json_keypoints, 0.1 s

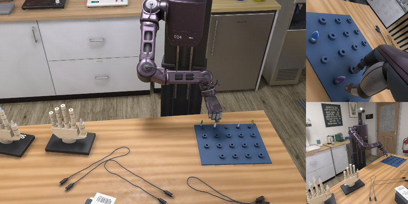R 374 180 930, 0 -1 -100, 82 57 0, 13, tips 13 22 105, 13 57 105, 5 37 62, -8 34 56, -18 33 50. Base. Camera 1441 73 1877, -76 -13 -63, -17 99 0
{"arm": {"points": [374.4, 180.8, 1049.6, 360.7, 171.0, 929.7, 387.6, 189.4, 929.6], "thumb": [12.8, 21.6, 104.6], "index": [12.6, 56.9, 104.9], "middle": [5.4, 36.6, 62.0], "ring": [-8.2, 33.8, 55.6], "little": [-18.2, 32.6, 50.1]}, "base": [0.0, 0.0, 0.000]}

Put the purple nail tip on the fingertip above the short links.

{"arm": {"points": [371.2, 190.1, 1041.8, 357.6, 180.4, 921.9, 384.5, 199.0, 921.8], "thumb": [12.1, 21.6, 104.5], "index": [12.5, 57.2, 104.9], "middle": [5.3, 36.6, 61.3], "little": [-17.3, 32.6, 49.5]}, "base": [0.0, 0.1, 0.000]}
